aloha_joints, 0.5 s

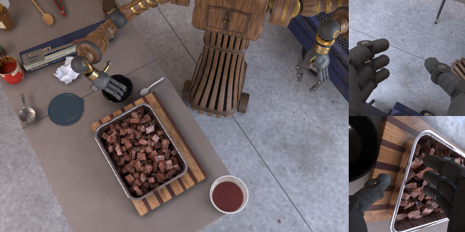R joints 26 49 83 87 -107 -65, 535 -418 1047, 5 62 -79, 27 75 60, 43, tips 0 -31 145, 23 30 147, 0 30 147, -23 30 146. L joints 34 103 134 -77 83 -76, 416 372 1318, 50 -2 -87, -43 -87 -23, 47, tips 0 33 145, 23 -31 146, 0 -31 146, -23 -31 146. Torso joints 815. Camera 1275 70 2868, -35 -10 -93, -25 97 -1
[0.591, 1.805, 2.342, -1.342, 1.447, -1.329, 0.37, 0.000, 0.033, 0.145, 0.023, -0.031, 0.146, 0.000, -0.031, 0.146, -0.023, -0.031, 0.146, 0.446, 0.855, 1.450, 1.518, -1.865, -1.142, 0.34, 0.000, -0.031, 0.145, 0.023, 0.030, 0.147, 0.000, 0.030, 0.147, -0.023, 0.030, 0.146, 0.815]

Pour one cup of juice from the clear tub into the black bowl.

[0.586, 1.816, 2.342, -1.337, 1.437, -1.331, 0.37, 0.000, 0.033, 0.145, 0.023, -0.031, 0.146, 0.000, -0.031, 0.146, -0.023, -0.031, 0.146, 0.195, 1.099, 1.405, 1.656, -1.716, -1.537, 0.35, 0.000, -0.032, 0.144, 0.023, 0.030, 0.147, 0.000, 0.030, 0.147, -0.023, 0.030, 0.146, 0.815]
